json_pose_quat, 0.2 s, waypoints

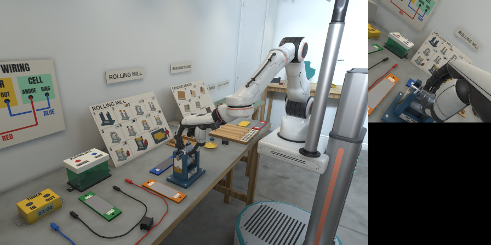R 276 645 125, 26 4 -97, 96 12 26, 29, tips 22 41 176, 33 91 178, 9 91 177, -14 61 79, -31 59 73. Base. Camera -262 1239 527, 64 -69 -33, -73 -68 0
{"arm": {"position": [0.276, 0.645, 0.125], "rotation": [0.084, 0.654, 0.745, 0.101], "gripper": 0.029, "thumb": [0.022, 0.041, 0.176], "index": [0.033, 0.091, 0.178], "middle": [0.009, 0.091, 0.177], "ring": [-0.014, 0.061, 0.079], "little": [-0.031, 0.059, 0.073]}, "base": [0.000, 0.000, 0.000]}

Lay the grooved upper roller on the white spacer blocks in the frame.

{"arm": {"position": [0.276, 0.645, 0.118], "gripper": 0.014, "thumb": [0.026, 0.086, 0.157], "index": [0.030, 0.065, 0.169], "middle": [0.008, 0.070, 0.168], "ring": [-0.015, 0.062, 0.079]}}
